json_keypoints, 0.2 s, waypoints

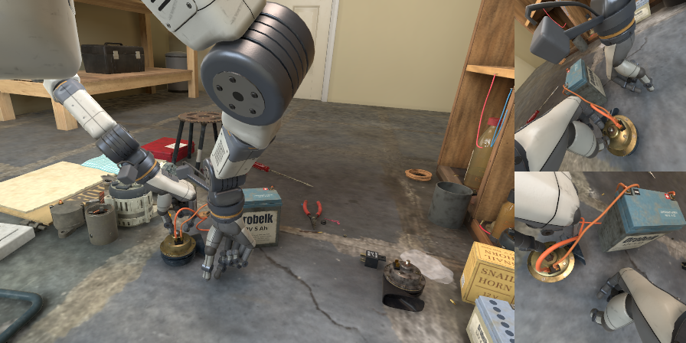R 270 -7 29, -45 -19 -87, 76 43 -48, 10, tips 15 29 125, 15 64 125, 6 44 74, -10 40 66, -21 39 59. L 237 122 67, 0 0 -100, -99 14 0, 6, tips 14 -31 125, 15 -61 125, 6 -44 74, -10 -40 66, -21 -39 60. Camera 116 -474 441, 43 83 -37, 89 -44 4
{"right": {"points": [323.7, 15.7, 133.9, 258.7, -13.7, 36.2, 281.5, -0.7, 21.7], "thumb": [14.6, 29.0, 124.5], "index": [15.3, 64.0, 125.2], "middle": [6.0, 43.9, 74.1], "ring": [-9.6, 39.9, 66.3], "little": [-21.0, 39.3, 59.4]}, "left": {"points": [236.9, 122.4, 186.5, 224.0, 124.0, 66.5, 250.0, 120.5, 66.6], "thumb": [14.2, -31.2, 124.8], "index": [15.5, -61.1, 125.1], "middle": [6.3, -43.7, 74.1], "ring": [-9.8, -40.4, 65.9], "little": [-21.4, -38.9, 59.7]}}

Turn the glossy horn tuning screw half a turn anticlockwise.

{"right": {"points": [324.2, 15.4, 134.0, 259.3, -14.0, 36.3, 281.8, -1.1, 22.0], "thumb": [14.6, 29.1, 124.5], "index": [15.1, 63.9, 125.1], "middle": [6.0, 43.9, 74.0], "little": [-20.8, 39.3, 59.5]}, "left": {"points": [236.4, 123.2, 183.4, 223.8, 125.0, 63.4, 248.9, 121.6, 63.4], "thumb": [15.3, -33.3, 123.8], "index": [15.1, -61.7, 125.1], "middle": [6.2, -43.5, 73.3], "ring": [-10.1, -40.4, 66.4], "little": [-21.5, -39.0, 59.6]}}
